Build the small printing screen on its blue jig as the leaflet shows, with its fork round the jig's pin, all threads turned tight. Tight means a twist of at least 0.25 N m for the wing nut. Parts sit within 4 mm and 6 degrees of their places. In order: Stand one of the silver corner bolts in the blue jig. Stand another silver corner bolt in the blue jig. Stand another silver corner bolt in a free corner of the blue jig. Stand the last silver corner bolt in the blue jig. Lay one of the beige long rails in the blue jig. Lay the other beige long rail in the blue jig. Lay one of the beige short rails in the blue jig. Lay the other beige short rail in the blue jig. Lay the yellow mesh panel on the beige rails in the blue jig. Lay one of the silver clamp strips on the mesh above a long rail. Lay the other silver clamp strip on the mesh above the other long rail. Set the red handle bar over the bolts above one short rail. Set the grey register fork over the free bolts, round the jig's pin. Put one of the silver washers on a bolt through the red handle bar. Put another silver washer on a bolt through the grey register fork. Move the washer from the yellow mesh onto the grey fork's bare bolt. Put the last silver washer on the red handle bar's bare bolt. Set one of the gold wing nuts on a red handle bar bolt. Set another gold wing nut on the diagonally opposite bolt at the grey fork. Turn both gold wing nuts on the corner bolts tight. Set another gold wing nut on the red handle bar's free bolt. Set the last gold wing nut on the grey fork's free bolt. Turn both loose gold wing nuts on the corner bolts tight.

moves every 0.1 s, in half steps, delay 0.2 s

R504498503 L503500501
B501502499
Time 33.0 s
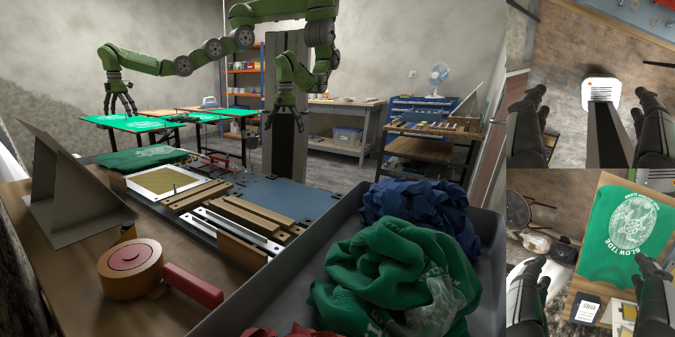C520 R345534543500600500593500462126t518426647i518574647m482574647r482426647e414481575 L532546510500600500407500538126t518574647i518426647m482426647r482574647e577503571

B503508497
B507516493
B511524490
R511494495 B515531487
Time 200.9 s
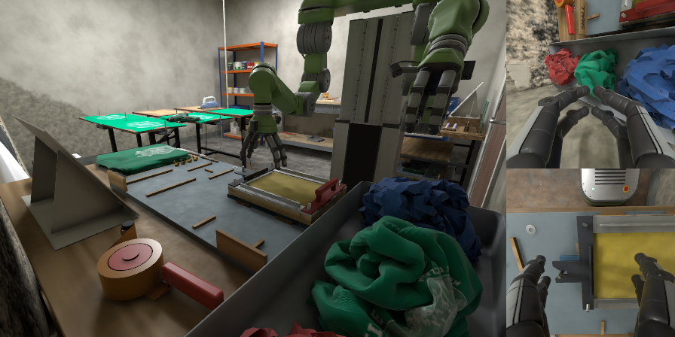C520 R507561444500600500577500436126t518425647i518574646m482574646r482426647e548522506 L577518363458577451549564559003t518510647i518491647m482491647r482509647e627526441

R500498504500498500500t500513500i500488500m500488500r500511500
R498500510500494500500t500512501i500489500m500489500r500511500
R494500516500492500500t500509500i500489500m500489500r500510500
R491498522500488500500t500506500i500489500m500489500r500511500
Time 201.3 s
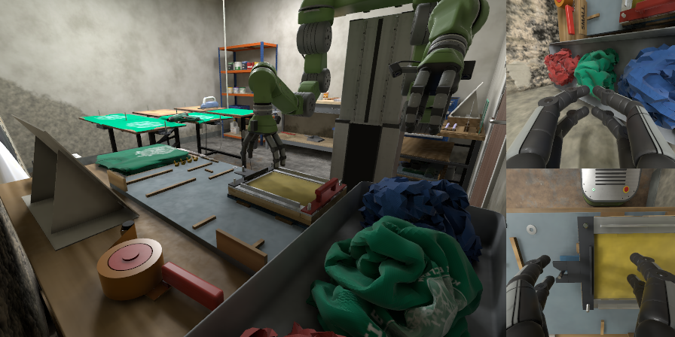C520 R507561445500600500578500438110t518437647i518563647m482563647r482437647e548522506 L577518363458577451549564559003t518510647i518491647m482491647r482509647e627526441

R487498529498484501500t500505500i500489500m500489500r500510500
R485500534500480500500t500506500i500489500m500489500r500510500
R484498539500478500500t500507500i500489498m500489497r500511499
R483498542500476500500t500508500i500489493m500489493r500511495
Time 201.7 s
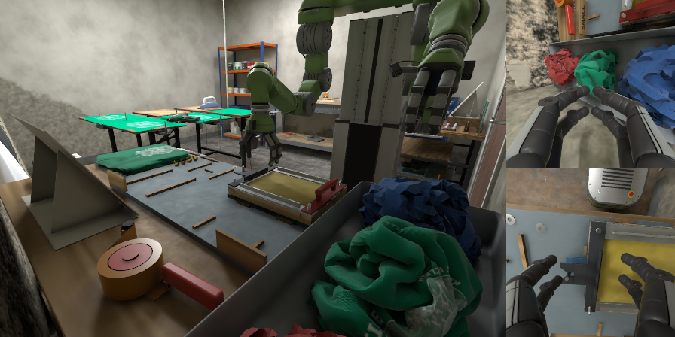C520 R505561451500600500585500447089t518445647i518550647m482550647r482449647e549521509 L577518363458577451549564559003t518510647i518491647m482491647r482509647e627526441

R481498543500476500500t500508500i500488487m500488487r500511490
R481500543501476502500t500508497i500488486m500488487r500512485
R481500543501476502500t500509493i500489491m500489491r500511489
R483500542500476500500t500509490i500490496m500491496r500510494
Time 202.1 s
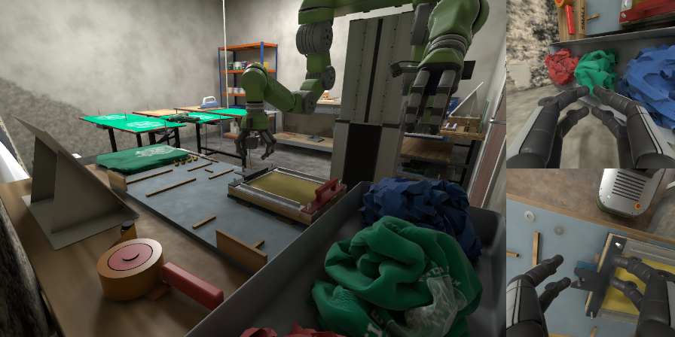C520 R501561460500600500593500464062t518455646i518533635m482533635r482465637e551520514 L577518363458577451549564559003t518510647i518491647m482491647r482509647e627526441

R483500542500476500500t500511487i500497499m500498499r500505498
R483502542500476500500t500510490i500496499m500496499r500504499
R483508542503476501500t500508495m500497500r500503500
R484514539501478502500t500507498i500498500r500503500
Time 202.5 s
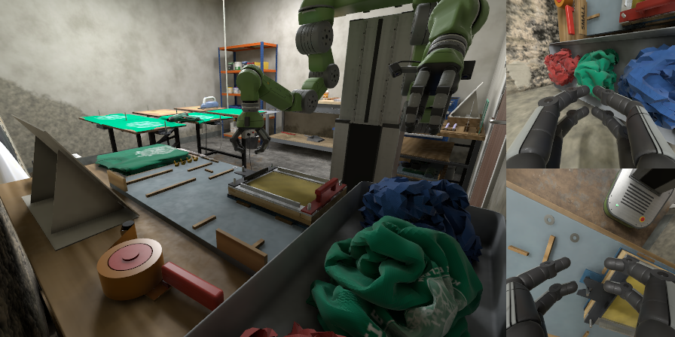C520 R497561468500600499598500481040t518469632i518526631m482526631r482474631e552519518 L577518363458577451549564559003t518510647i518491647m482491647r482509647e627526441

R484522537500480500500t500497502i500496499m500497499r500504499
R486526531500482500500t500503498i500491497m500491497r500509497
R487530529501484502500t500501499i500499500m500499500r500501500
R490532525501486502500t500504499i500503501m500503501r500497501
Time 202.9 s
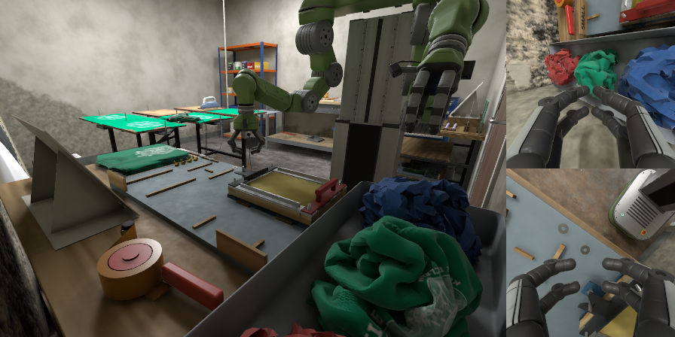C520 R493566476500600500600500497032t518472631i518520629m482521630r482479630e554520520 L577518363458577451549564559003t518510647i518491647m482491647r482509647e627526441

R493532521500488500500
R495530518500490500500
R495528513500492500500r500499500
R495526509
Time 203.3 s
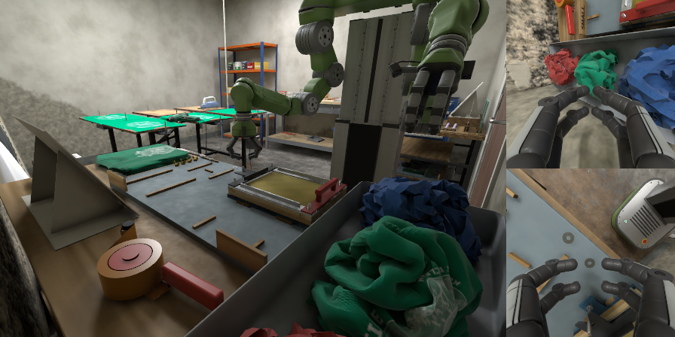C520 R491573481500600500600500506031t518476630i518523630m482523630r482477630e555523521 L577518363458577451549564559003t518510647i518491647m482491647r482509647e627526441

R498524505501498502500
R502520504
R503516501
R501510502
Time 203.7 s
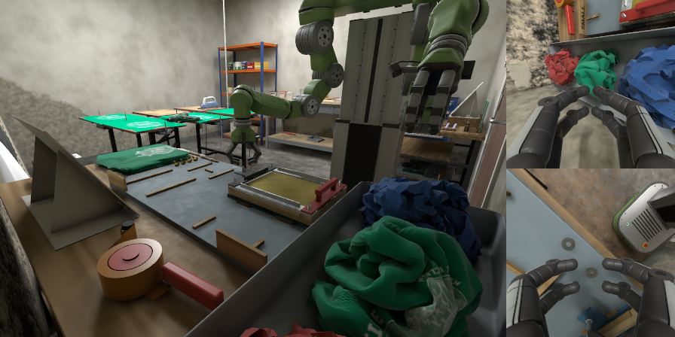C520 R490578482500600500600500508031t518476630i518523630m482523630r482476630e555525522 L577518363458577451550564559003t518510647i518491647m482491647r482509647e627526441

R501508502
R501504502
R501502502
hold
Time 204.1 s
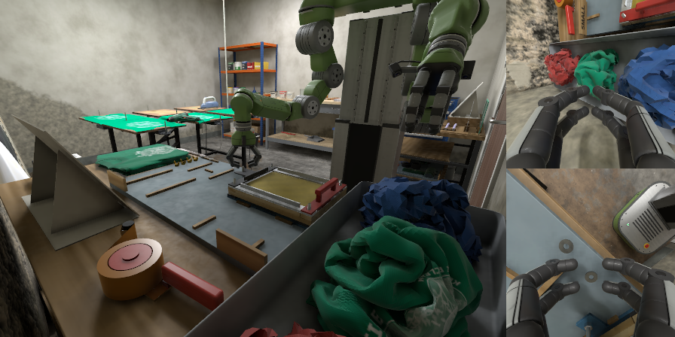C520 R490580482500600500600500508031t518476630i518523630m482523630r482476630e556526522 L577518363458577451549564559003t518510647i518491647m482491647r482509647e627526441

hold
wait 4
R502510499499500498500
R504520498
R503520501
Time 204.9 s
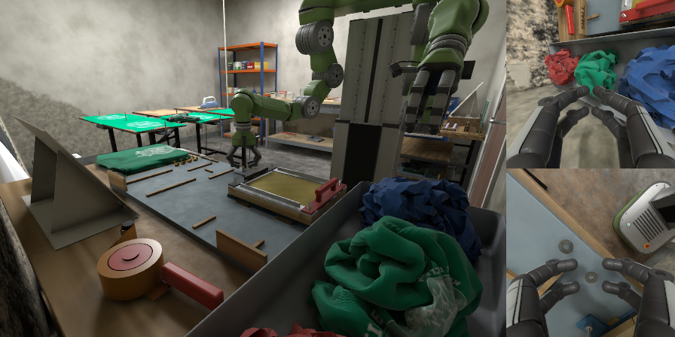C520 R490581482500600500600500508031t518476630i518523630m482523630r482476630e556526522 L577518363458577451549564559003t518510647i518491647m482491647r482509647e627526441

R501514502
R501508502
hold
hold
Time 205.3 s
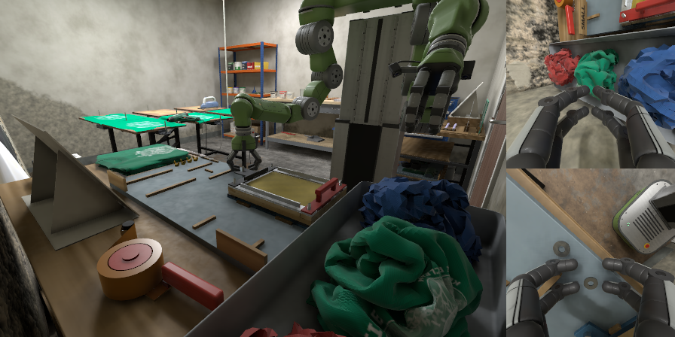C520 R490584482500600500600500508031t518476630i518523630m482524630r482477630e556527522 L577518363458577451549564559003t518510647i518491647m482491647r482509647e627526441

Rt500503500i500498500m500498500r500502500
Rt500509500i500492500m500492500r500508500
Rt500512500i500489500m500488500r500511500
Rt500499500i500499500m500499500r500501500
Rt500500499i500496498m500496498r500504498
Rt500503497i500494496m500494496r500507496
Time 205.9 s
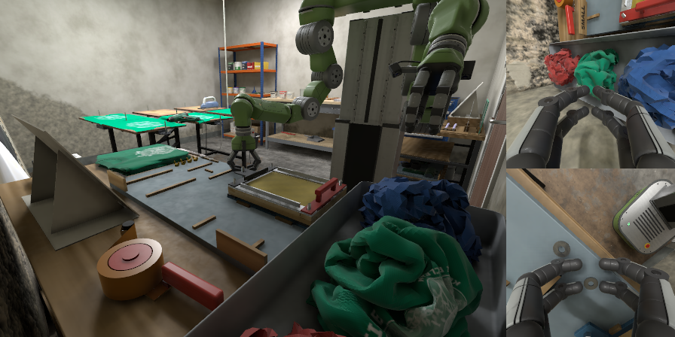C520 R490584481500600500600500508014t518486630i518515630m482516630r482484630e556527522 L577518363458577451549564559003t518510647i518491647m482491647r482509647e627526441

Rt500505498i500492497m500493497
Rt500504499m500493497
hold
hold
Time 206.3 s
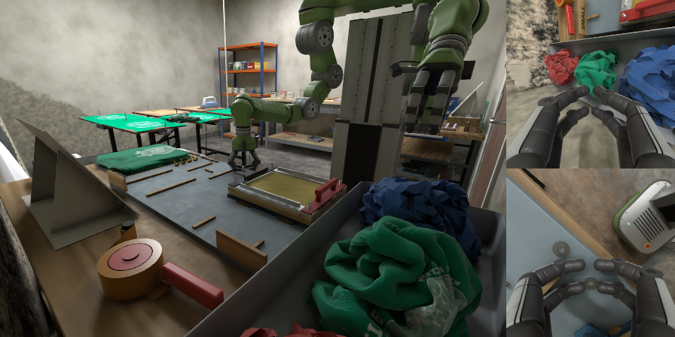C520 R490585482501600500600499508006t518487628i518510627m482516629r482485629e556527522 L577518363458577451549564559003t518510647i518491647m482491647r482509647e627526441

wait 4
Rt500499501i500501501m500494498r500506498
R501498502t500499503i500503504m500501502r500498502
Rt500498501i500502502m500499500r500501500
Rt500501500i500498500m500496498r500504498
Rt500505498i500493497m500491496r500509496
Rt500505498i500493497
hold
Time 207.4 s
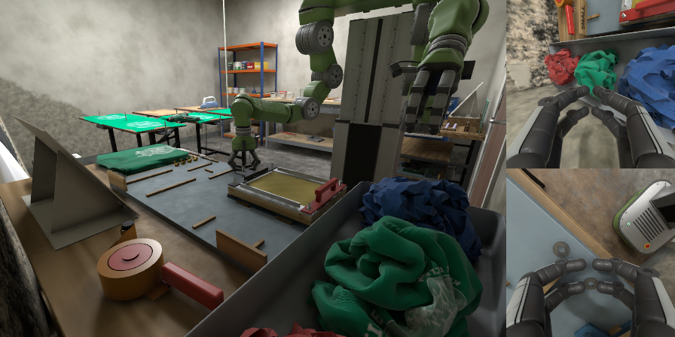C520 R490584482501600500600499508003t518489629i518508628m482515630r482484630e556527522 L577518363458577451549564559003t518510647i518491647m482491647r482509647e627526441

Ri500498499
Rt500499501i500501501m500494498r500506498
Rt500497502i500504502m500497499r500503499
Ri500507503m500496500r500504500
Rm500495500r500505500
Rr500506500
Ri500501501m500494499r500506499
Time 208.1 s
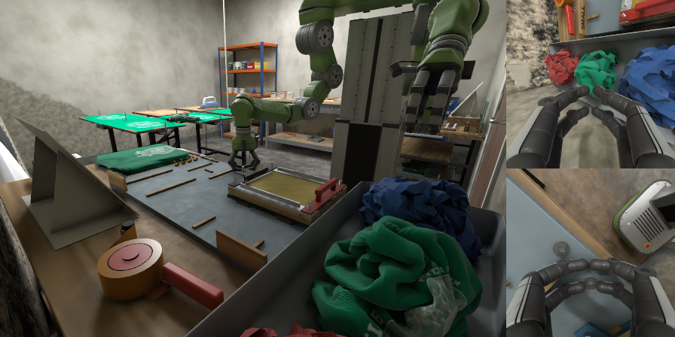C520 R490584482500600500600500508005t518489630i518509629m482515631r482485631e556527522 L577518363458577451549564559003t518510647i518491647m482491647r482509647e627526441

Rm500493498r500507498
R503500501r500508498
R503486501m500492497
R505468497m500492497r500509497
R518446478501502502500m500491496r500509496
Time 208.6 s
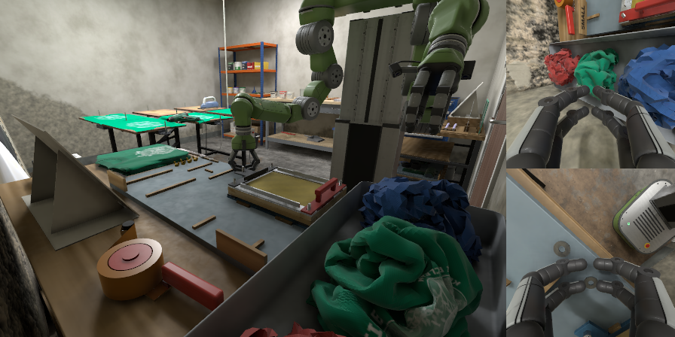C520 R491584482500600500600500508007t518488630i518511631m482515633r482485633e556527522 L577518363458577451549564559003t518510647i518491647m482491647r482509647e627526441

R535430454m500490496r500510495
R558424427500504500500m500490495r500510494
R573430409499506498500m500489494r500511494
R583450401499506498500m500489493r500511493
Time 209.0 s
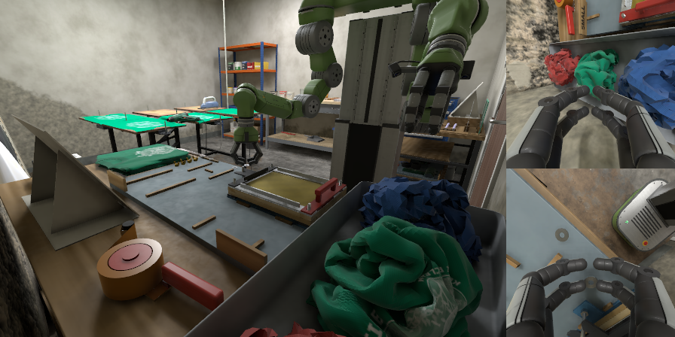C520 R496571475499600500600501507007t518488630i518511631m482515633r482485633e556523521 L577518363458577451549564558003t518510647i518491647m482491647r482509647e627526441

R588472401499504498500m500488493r500512493
R592488406499504498500m500487493r500512492
R596496410499506498500m500487492r500513491
R602500417499506498500
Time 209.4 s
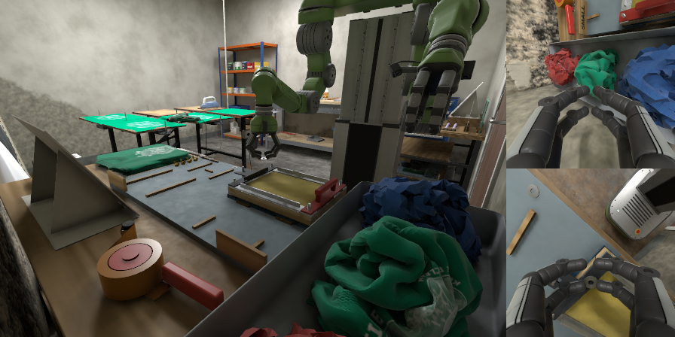C520 R513562453499600500600501503007t518488630i518511631m482515633r482485633e554521514 L577518363458577451549564559003t518510647i518491647m482491647r482509647e627526441

R604500422497504499500m500486491r500514491
R610500428497504499500m500485490r500514490
R611500432499506498500r500515490
R609500440499506498500m500484489
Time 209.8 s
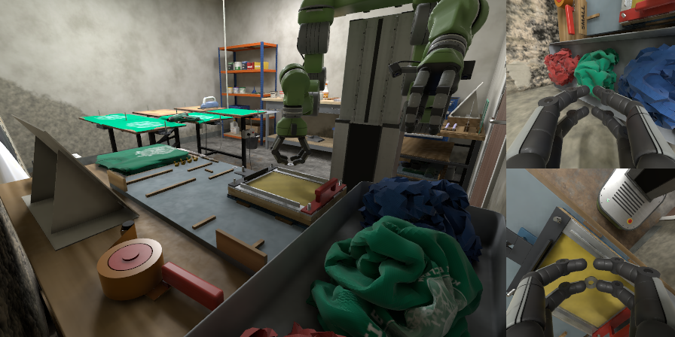C520 R535562435499600500600501500007t518488630i518511631m482515633r482485632e556522505 L577518363458577451549564559003t518510647i518491647m482491647r482509647e627526441

R602500448r500516490
R583508460498502496500m500483489
R559514471498504496500m500482488r500517490
R535520485r500517489
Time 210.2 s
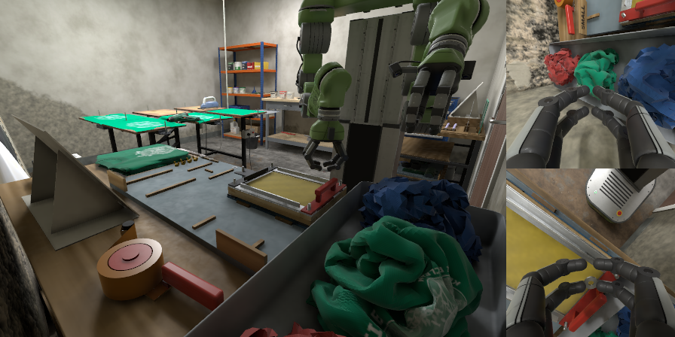C520 R557562423499600501600501497007t518488630i518511631m482515632r482485631e561523495 L578518362458577451549564559003t518510647i518491647m482491647r482509647e627526441

R517522494m500481487r500518489
R506518499
R501510502m500480486r500519488
hold
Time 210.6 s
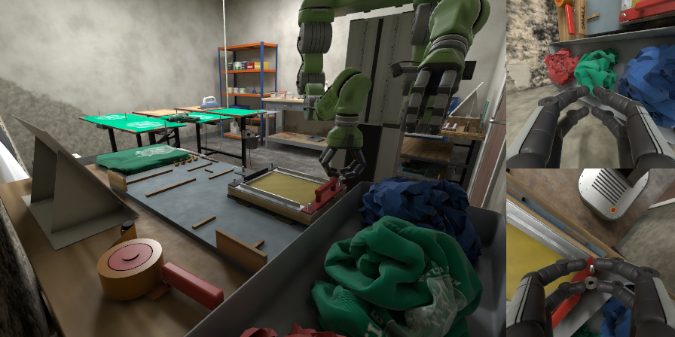C520 R564567419500600501600500495007t518488630i518511631m482515632r482485631e562525493 L578518362458577451549564559003t518510647i518491647m482491647r482509647e627526441

Rm500479485r500520488
Rr500521487
Rm500478484
hold
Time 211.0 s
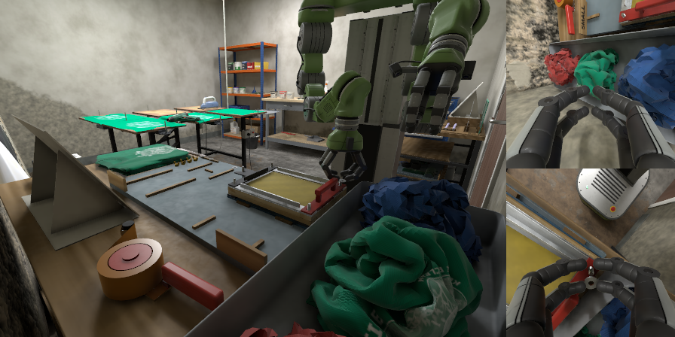C520 R564568419500600500600500495007t518488630i518511631m482515632r482485632e562525494 L578518362458577451549564559003t518510647i518491647m482491647r482509647e627526441

Rm500478483r500522486
Rm500477483r500523485
R499498503m500477483
Rm500477483r500524484
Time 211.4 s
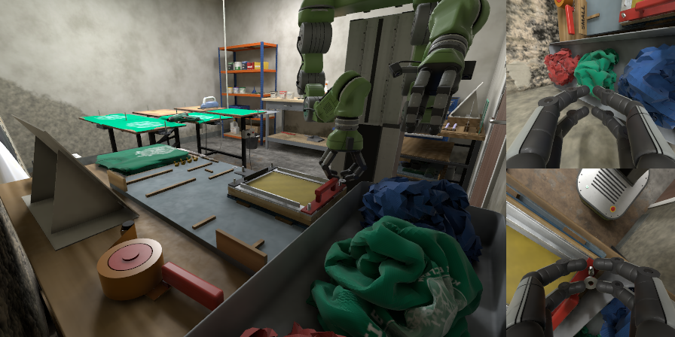C520 R564568419500600500600500495007t518488630i518511631m482515631r482484632e562525494 L578518362458577451549564559003t518510647i518491647m482491647r482509647e627526441

Rr500525483
Rm500476483
Rm500476483r500526482
Rm500476482r500526481
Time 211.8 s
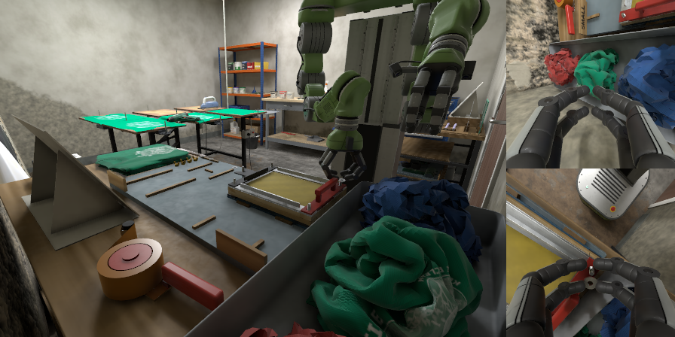C520 R564568419500600500600500495007t518488630i518511631m482514631r482484633e562525494 L578518362458577451549564559003t518510647i518491647m482491647r482509647e627526441

Rm500475482r500527480
hold
Rm500474482r500528479
hold
Rr500529478
Rm500473481r500529477
hold
hold
Rr500529476
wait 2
R502500508
R503500514e502498513
R503500519e502496517 Le501500502
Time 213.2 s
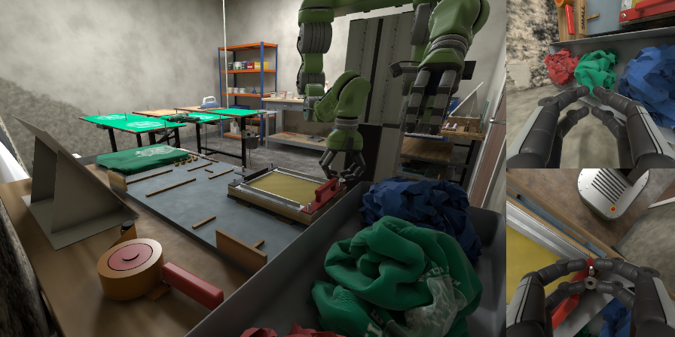C520 R564568420500600500600500495007t518488630i518511631m482514631r482484633e562526494 L578518362458577451549564559003t518510647i518491647m482491647r482509647e627526441

R503500516
R502502513
R500502504
R499506503
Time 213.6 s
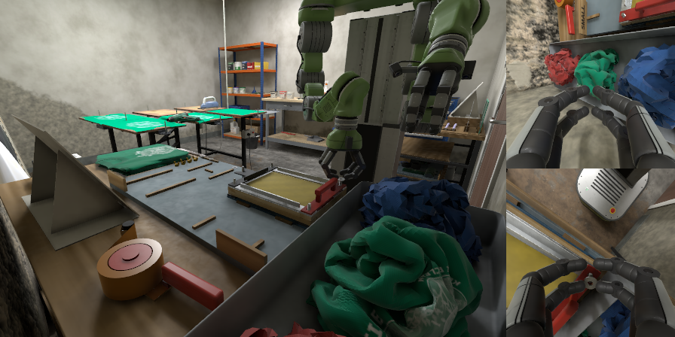C520 R565568423500600500600500495007t518488630i518511631m482514631r482484633e562525497 L578518363458577451549564558003t518510647i518491647m482491647r482509647e627526441

R501506502
R501504502
R501504502
hold
